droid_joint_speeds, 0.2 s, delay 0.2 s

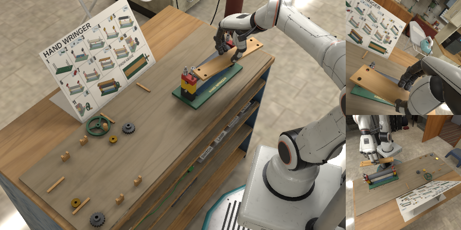R joints 54 -25 129 6 48 -41, 362 -296 222, 3 -1 -100, 82 -57 3, 34, tips 21 41 175, 33 94 177, 9 98 178, -14 61 79, -32 59 72. Torso joints 410. Camera 212 754 1172, 20 -59 -78, -94 -33 1

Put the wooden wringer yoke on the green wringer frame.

[0.00, 0.04, 0.05, 0.06, -0.11, -0.01, 0.86, 0.000, 0.000, 0.000, 0.000, 0.000, 0.000, 0.000, 0.000, 0.000, 0.000, 0.000, 0.000, 0.000, 0.000, 0.000, 0.000]
